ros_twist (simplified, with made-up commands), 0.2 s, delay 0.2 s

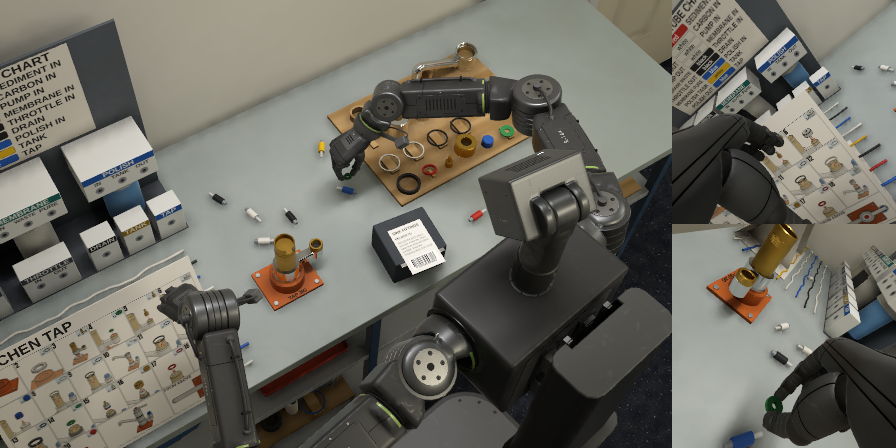R 575 -83 94, 0 -1 -100, 23 97 -1, 5, tips 13 27 104, 13 52 106, 5 37 57, -8 35 51, -18 34 46. L 394 410 301, 0 0 -100, -100 0 0, 81, tips 13 10 103, 18 -89 104, 3 -90 105, -11 -90 102, -24 -88 86. Base. Camera -259 667 1597, 42 -36 -83, -65 -76 1

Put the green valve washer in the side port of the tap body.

right_twist: {linear: {x: -0.122, y: 0.226, z: 0.026}, angular: {x: -0.03, y: -0.03, z: 0.25}}
right_gripper: {position: 0.000}
right_thumb: {thumb_x: 0.000, thumb_y: 0.000, thumb_z: 0.000}
right_index: {index_x: 0.000, index_y: 0.000, index_z: 0.000}
right_middle: {middle_x: 0.000, middle_y: 0.000, middle_z: 0.000}
right_ring: {ring_x: 0.000, ring_y: 0.000, ring_z: 0.000}
right_little: {little_x: 0.000, little_y: 0.000, little_z: 0.000}
left_twist: {linear: {x: 0.000, y: 0.000, z: 0.000}, angular: {x: 0.00, y: 0.00, z: 0.00}}
left_gripper: {position: 0.081}
left_thumb: {thumb_x: 0.000, thumb_y: 0.000, thumb_z: 0.000}
left_index: {index_x: 0.000, index_y: 0.000, index_z: 0.000}
left_middle: {middle_x: 0.000, middle_y: 0.000, middle_z: 0.000}
left_ring: {ring_x: 0.000, ring_y: 0.000, ring_z: 0.000}
left_little: {little_x: 0.000, little_y: 0.000, little_z: 0.000}
cmd_vel: {linear: {x: 0.000, y: 0.000}, angular: {z: 0.00}}
